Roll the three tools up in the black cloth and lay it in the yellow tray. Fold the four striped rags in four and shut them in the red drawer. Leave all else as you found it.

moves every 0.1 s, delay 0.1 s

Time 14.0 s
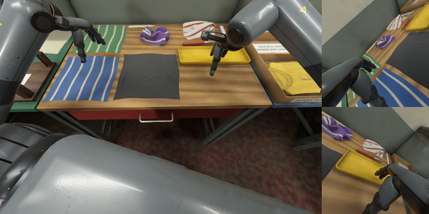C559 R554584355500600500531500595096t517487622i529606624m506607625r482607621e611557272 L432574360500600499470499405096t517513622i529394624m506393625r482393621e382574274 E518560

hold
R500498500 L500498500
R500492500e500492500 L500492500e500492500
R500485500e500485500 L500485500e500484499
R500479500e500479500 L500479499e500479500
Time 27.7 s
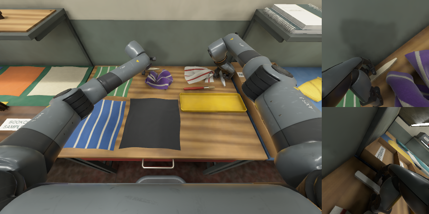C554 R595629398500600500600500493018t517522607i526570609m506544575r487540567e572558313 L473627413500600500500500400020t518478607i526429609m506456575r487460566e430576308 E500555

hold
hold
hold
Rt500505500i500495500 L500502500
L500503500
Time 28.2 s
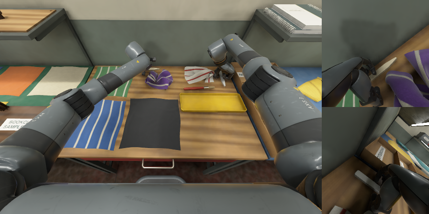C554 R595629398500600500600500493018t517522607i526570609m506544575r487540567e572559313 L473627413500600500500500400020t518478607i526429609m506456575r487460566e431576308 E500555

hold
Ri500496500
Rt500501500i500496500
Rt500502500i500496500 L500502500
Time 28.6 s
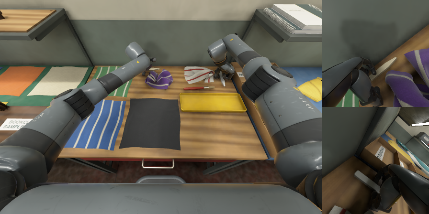C554 R595629398500600500600500493010t517527607i526565608m506544575r487540567e572559313 L473628413500600500500500400020t518478607i526429609m506456575r487460566e431576308 E500555

Rt500503500i500496500
Rt500502500i500500501
Rt500501500i500499500m500500499r500500499
Rt500502499i500497499m500500497r500500497
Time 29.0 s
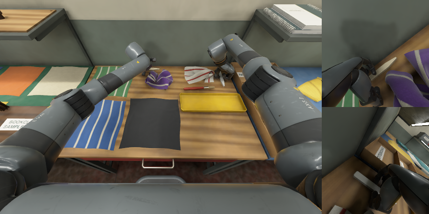C554 R595629398500600500600500493007t517529607i525561609m506544575r487540567e572559313 L473628413500600500500500400020t518478607i526429609m506456575r487460566e431576308 E500555

hold
Rt501504499i500496498m500500497r500500497
Ri500496499m500500497r500500497
hold
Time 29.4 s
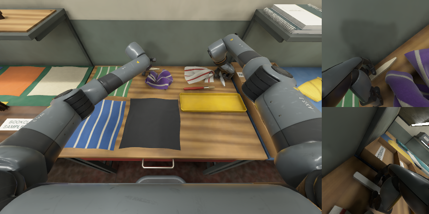C554 R595629398500600500600500493007t517529607i525561608m506544572r487540564e572559313 L473628413500600500500500400020t518478607i526429609m506456575r487460566e431576308 E500555

Rm500500497r500500497
R500500501 L500502499
R500498500m500500497r500501498 L500502497
R500496500 L500502496
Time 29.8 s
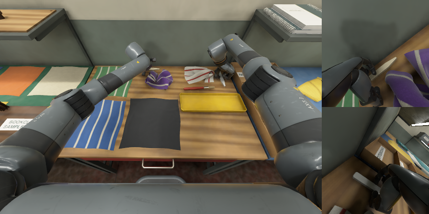C554 R595629398500600500600500493006t517529607i525560609m506544568r487540560e572559313 L473628413500600500500500400020t518478607i526429609m506456575r487460566e431577308 E500555

R500493499 L500502495i500500501e493499499
R500491500m500501499r500501499 L500502494e493500499
R500492500 L499502494
R500492500 L500502494
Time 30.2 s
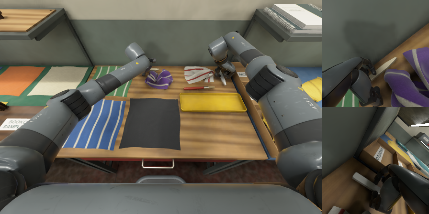C554 R595626398500600500600500493006t517529607i525560609m506544566r487542559e574558312 L473628411500600500500500400019t518478607i526429609m506456575r487460566e428577308 E500555

R500492499 L500502494
R499492499 L500502494
R500492499 L499502494
R500492499 L499502494
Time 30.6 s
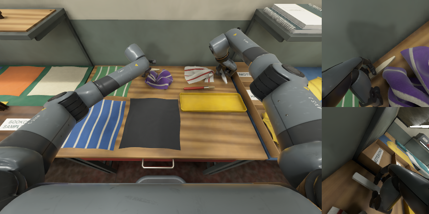C554 R594623398500600500600500493007t517529607i525560609m506545565r487542558e577557312 L473628409500600500500500400019t518478607i526429609m506456575r487460566e426578306 E500555

R500492500 L500502495
R500492500 L500502495
R500493499 L500502495
R500495499 L499501496
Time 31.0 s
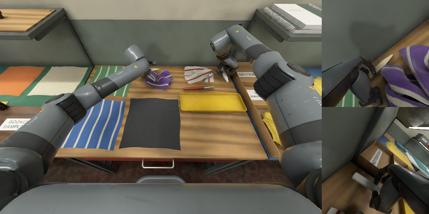C554 R595619398500600500600500493007t517529607i525560609m506545565r487542558e579555311 L473628407500600500500500400019t518478607i526429609m506456575r487460566e424579305 E500555

R500496500 L499500497
hold
hold
hold
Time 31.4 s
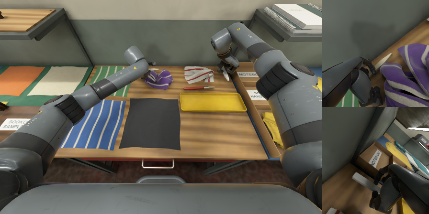C554 R595618397500600500600500493007t517529607i525560609m506545565r487542558e580555311 L473628405500600500500500400019t518478607i526429610m506456575r487460566e423579305 E500555

R499494498500499500500 L501497500501500500500
R498486496500497500500 L501495501501499500500i500500499
R496476492500495500500 L500492501501498500500
R493471489500492500500 L501489501502498500500
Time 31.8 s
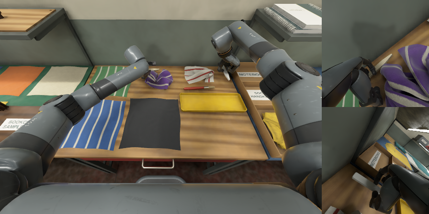C555 R594615397500600500600500495007t517529607i525560609m506545565r487542558e583554309 L473627405500600501501501400019t518478607i526429609m506456575r487460566e423579304 E500555

R488474485500488500500 L501490502503498500500
R483481482500485500500e527498484 L501493504
R478489480499484500500 L501496505501499500500
R474495478499484500500 L501498504501499500500
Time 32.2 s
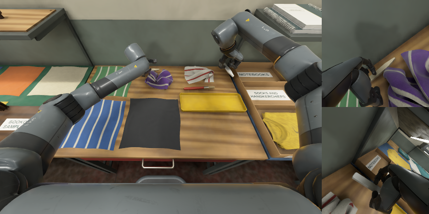C554 R589604391500600501599499512007t517529607i525560609m506545565r487542558e595551303 L473623407500600504503504400019t518478607i526429609m506456575r487460566e423578305 E500555

R469497478499484501500 L500500504501499500500
R466497478500483501500 L500499505501499500500
R465498478500483500500 L500499505500499500500
R464498478499483500500 L501499504500499500500
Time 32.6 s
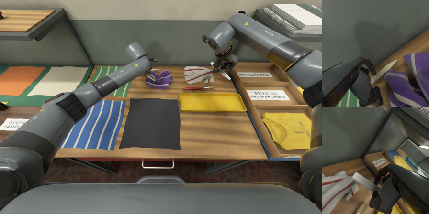C554 R576603381500600501593500537007t517529607i525560609m506545565r487542558e602551297 L473623409500600505505505400019t518478607i526429609m506456575r487460566e425578306 E500555

R462498479499484500500 L501499504
R462499479499484500500 L500500504501499500500
R462499479500484501500 L499500504
R462499479500484501500 L500499504
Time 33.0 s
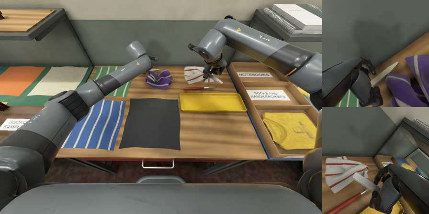C554 R559602372501600500581499559007t517529607i525560609m506545565r487542558e604550295 L474623411500600505506505400019t518478607i526429609m506456575r487460566e427577307 E500555

R463499479499484500500 L500499503
R463499480500485500500 L501500503
R463499480500485501500 L501500503
R464500480499485501500e492505506 L500500502
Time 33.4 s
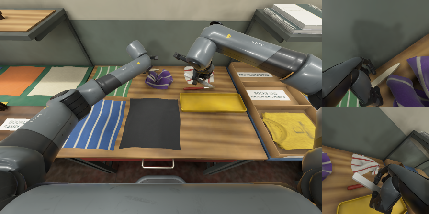C554 R543602363500600501564499577007t517529607i525560609m506545565r487542558e603550297 L474623412499600505506505400019t518478607i526429609m506456575r487460566e428576308 E500555

R465502480500486500500e491507507 L500500502
R465504480500486500500
R465506481500486500500 L500500501
R465507482500487500500 L500501501
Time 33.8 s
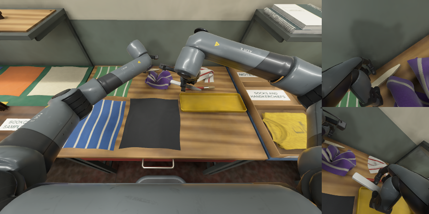C554 R527603354500600500546500589007t517529607i525560609m506545565r487542558e599552300 L474623413500600505506505400019t518478607i526429609m506456575r487460566e429576308 E500555

R465507482500487501500 L500502501
R466509483499487501500 L500502501
R468509484500488500500 L500502501
R471510485500489500500 L500502501
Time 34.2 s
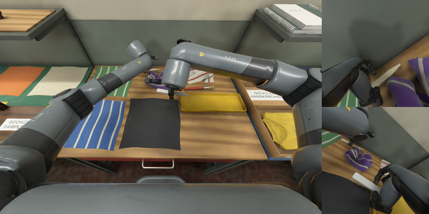C554 R511606346500600500527500596007t517529607i525560609m506545565r487542558e593555304 L474623414500600505507505400019t518478607i526429609m506456575r487460566e430576308 E500555

R474510486500491500500 L500502501
R476510487500492500500e485510506 L501502501
R479510489500492501500 L501502500
R482512490500493501500 L500502500
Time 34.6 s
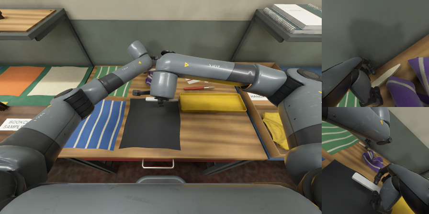C554 R499611340501600500512500599007t517529607i525560609m506545565r487542558e586558307 L474624414500600505506505400019t518478607i526429609m506456575r487460566e431576308 E500555

R485512491500494500500 L500503500
R488512493500496500500 L500505500
R491512494500497501500 L500505500
R494512496500497501500 L500505500
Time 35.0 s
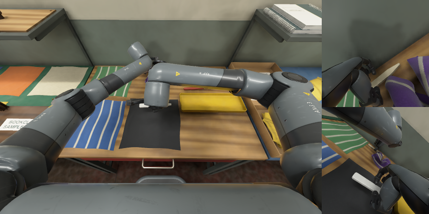C554 R493616337500600500503500600007t517529607i525560609m506545565r487542558e582561309 L474626415500600505506505400019t518478607i526429609m506456575r487460566e431576308 E500555

R495511497 L500506500
R497511497500499500500 L500506499
R498509499 L500504499
R499506500 L500503500
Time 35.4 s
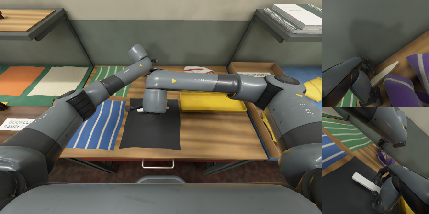C554 R490621335500600500500500600007t517529607i525560609m506545565r487542558e580564309 L474629414499600505507505400019t518478607i526429609m506456575r487460566e432577308 E500555

hold
hold
hold
R500501499 L500500500
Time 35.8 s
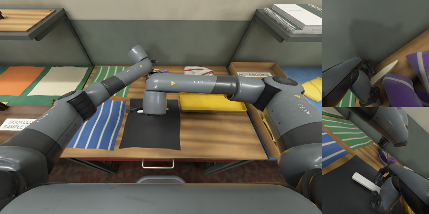C554 R490623335500600500500500600007t517529607i525560609m506545565r487542558e580564309 L474629414500600505506505400019t518478607i526429609m506456575r487460566e432578308 E500555

R500502500500501500500 L500501500t500498500i500502500
R500504500500502500500 L500501499t500495500i500505500
R500505500500502500500
R500506500500502500500 Li500505500
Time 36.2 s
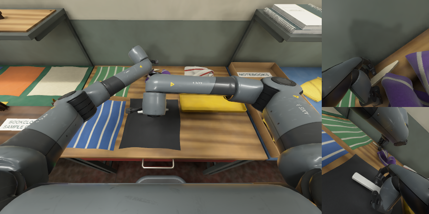C554 R490624335500600500502500600007t517529607i525560609m506545565r487542558e579565309 L474630414500600505506505400015t518475607i526432609m506456575r487460566e432578308 E500555

R500507500500503500500 Li500505500
R500507500500503500500 Lt500499500i500505500
R500506501500503500500 Lt500498500i500505500
R500504501 Lt499500500i500500501
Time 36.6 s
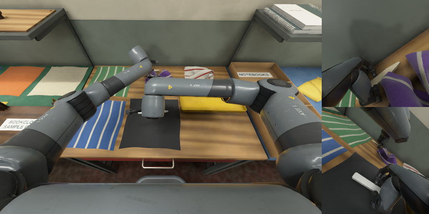C554 R490627335500600500506500600007t517529607i525560609m506545565r487542558e578567309 L474630414500600505506505400010t518473607i525437609m506456575r487460566e432578308 E500555

R500503500500501500500 Lt500499499i500501499m500500499r500500499
Lt500497499i500503498m500500497r500500497
hold
Lt501497500i500504499m500500497r500500497
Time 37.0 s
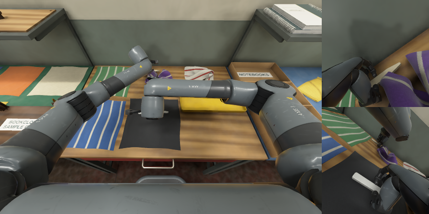C554 R490629335500600500508500600007t517529607i525560609m506545565r487542558e578567309 L474630414500600505506505400009t517472607i525438608m506456573r487460564e432578308 E500555

Lt501497499m500500497r500500497
Lm500500497r500500497
Lm500500497r500500497
Li500504498m500500497
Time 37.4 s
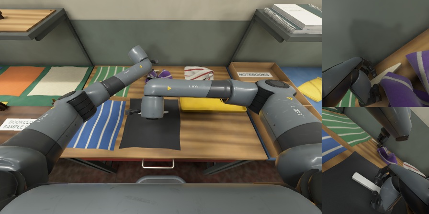C554 R490629335500600500508500600007t517529607i525560609m506545565r487542558e578567309 L474630414500600505506505400008t517472607i525438609m506456570r487460561e432578308 E500555

hold
Rt501502499i500497498 Lm500500497r500499499
Rt500501500i500499500 L500499500
Rt500499500i500501500 L500497499
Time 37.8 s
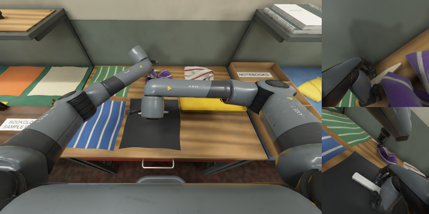C554 R490629335500600500508500600007t517529607i525560609m506545565r487542558e578567309 L474630414500600505506505400008t517472607i525439609m506456566r487459559e432578308 E500555

Ri500501500 L500494499
Rt500498500i500502500 L500493500
Rt500497500i500502500 L500492500
Rt500494500i501507500m500500501r500500501 L500491500
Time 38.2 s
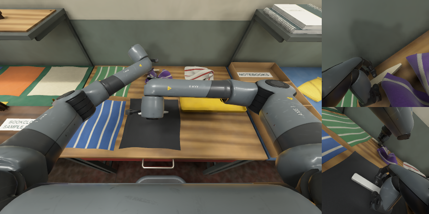C554 R490629335500600500508500600010t517527608i525562609m506545565r487542558e578567309 L474627414500600505506505400008t517472607i525439609m506456565r487459559e431577308 E500555

Ri500507500m500499505r500499504 L500490500
Rt500498500m500499507r500499505 L500489500
R500498499m500499506r500499505 L500487499
R500495499m500500504r500499504 L500486499
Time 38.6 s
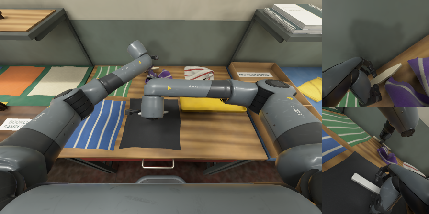C554 R490628335500600500508500600018t517522608i526569609m506544571r487541563e578567309 L474623414500600505506505400008t517472607i525439609m506456565r487459559e431576308 E500555

R500491500r500499503 L500486498e494493502
R500488500 L499485498
R502484501m500500501r500500501e502496500 L498483498
R505481502 L499481498
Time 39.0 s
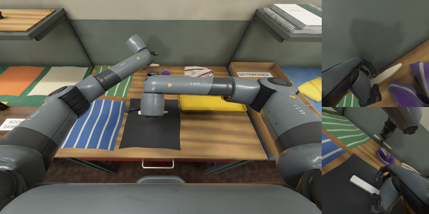C554 R490624335500600500508500600018t517523608i526569609m506544574r487540566e578566309 L474617413499600505507505400008t517472607i525439609m506456565r487459559e428574309 E500555

R511480505 L499482497
R516479508 L499484497
R519479509 L500487498
R519480509 L500491499
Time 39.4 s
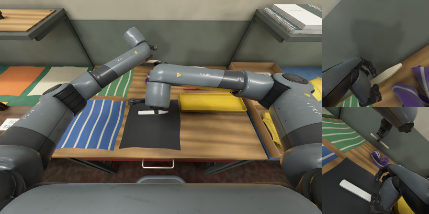C554 R496615338500600500508500600017t517523608i526569609m506544575r487540567e583562308 L473609412500600505506505400008t517472607i525439609m506456565r487459559e426572309 E500555

R516485507
R511490505
R505495503 L500499500
L500499500
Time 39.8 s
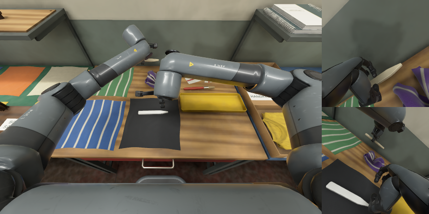C554 R502609341499600500508500600017t517523608i526570609m506544575r487540567e589557306 L473608412500600505506505400008t517472607i525439609m506456565r487459559e426571309 E500555

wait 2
Rt500500501i500502502m500500501
Rt500495508i501509510m500501512r500499505
Rt500482515i502522515m500515534r500503526
Rt500473513i502528511m500537545r498529550
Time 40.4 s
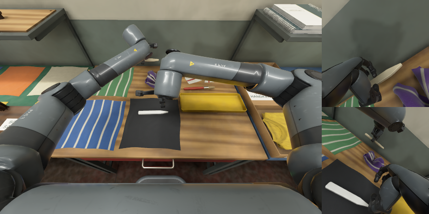C554 R502609341500600500508500600020t517521610i526573614m506543579r487540568e589557306 L473608412500600505506505400008t517472607i525439609m506456565r487459559e426571309 E500555

Rt500472506i502521504m500557534r496557546
Rm500541514r495556525
Rt500492498i501506498m500524500r497532505
Rm500512499r499515498
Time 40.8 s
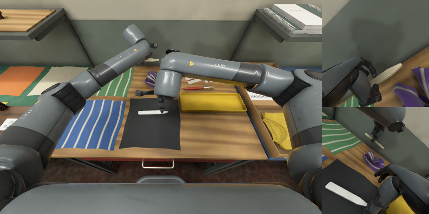C554 R502609341500600500508500600093t517490623i529603625m506595626r484590623e589557306 L473608412500600505506505400008t517472607i525439609m506456565r487459559e426571309 E500555

Ri500503499r499509498
Rt500503501i500499501m500499500r500504499
R503498500t501500500i500499501m500499500r500502499 L500499497
R508497502t500502501i500497501m500498500r500498500 L500497492
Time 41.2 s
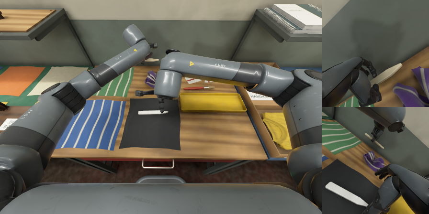C554 R502609341500600500508500600096t517488622i529606623m506606625r482605621e589557306 L473608412500600505506505400008t517472607i525439609m506456565r487459559e426571309 E500555

R515496505500499500500 L500494486
R522494507500498499500t500504501i500498501r500499500 L501492480
R526493509500498500500t500504501i500497501r500497500 L501491476
R527494510500498500500t500507502i500495501m500499500r500495500 L501492473
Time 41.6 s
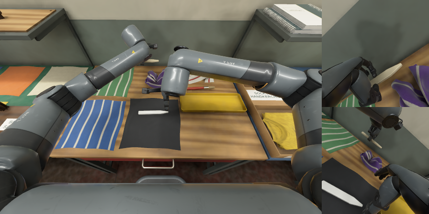C554 R508608343500600500506500600096t517491623i529604624m506604625r482604621e595554302 L473605407499600506506506400008t517472607i525439609m506456565r487459559e421573307 E500555

R527495511500498500500t500503500i500499500m500497500r500498500 L502493472
R526495512500498500500i500499499m500495500r500497500 L502495472e484503491
R525496512t500502499i500501498m500495500r500496500 L503496472
R524497512500499500500m500495500r500496500 L503497471
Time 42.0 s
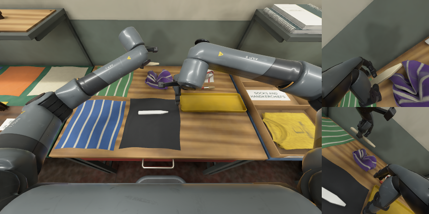C554 R520605347500600500503500600086t517496624i528596626m506601624r483600621e605550295 L474602395500600506506506400008t517472607i525439609m506456565r487459559e414575303 E500555

R523499513500498500500t500504500i500499498m500495500r500495500 L503498471
R522499513i500497499m500495500 L503499471
R521499514500499500500t500505500i499495500m500495500r500495500 L504500470
R520501515500498500500t500503500i500498500m500499500r500495500 L505502468
